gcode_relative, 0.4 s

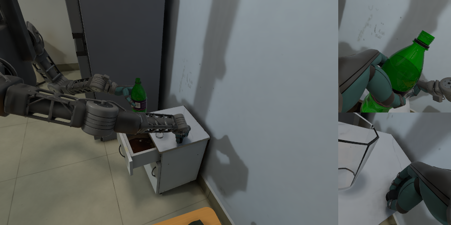R 717 -185 18, 0 0 -100, 72 70 0, 22, tips 15 28 124, 23 64 125, 7 66 125, -11 43 56. L 528 -39 194, 48 -77 -41, -85 -53 1, 65, tips 15 -8 124, 20 -87 126, 3 -89 125, -13 -89 121. Base. Camera 365 -849 766, 30 73 -61, 94 -32 9

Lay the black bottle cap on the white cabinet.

T1 G91 G1 X0.3 Y0.4 Z-3.1 A0.0 B0.0 C0.0 S6.8
T2 G91 G1 X0.0 Y0.0 Z0.0 A0.0 B0.0 C0.0 S50.7
